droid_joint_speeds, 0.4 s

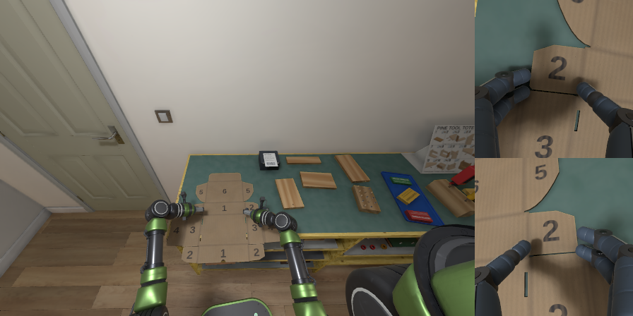R joints 4 -14 108 54 -61 66, 526 -161 28, 65 4 -75, -10 -98 -15, 53, tips 0 -36 145, 12 35 146, -12 33 146. L joints 4 2 97 51 -84 76, 563 146 27, 40 -15 -90, -6 -99 14, 55, tips 0 36 146, 12 -35 146, -12 -36 147. Torso joints 682. Base. Camera 112 -12 840, 70 -10 -71, -15 -99 0

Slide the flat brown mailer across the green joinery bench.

[0.03, 0.02, 0.10, -0.04, -0.09, 0.08, 0.56, 0.000, 0.000, 0.000, 0.000, 0.000, 0.000, 0.000, 0.006, -0.001, 0.02, 0.02, 0.09, 0.00, -0.08, 0.08, 0.56, 0.000, 0.000, 0.000, 0.000, 0.000, 0.000, 0.000, 0.002, 0.000, 0.000, 0.000, 0.000, 0.000]
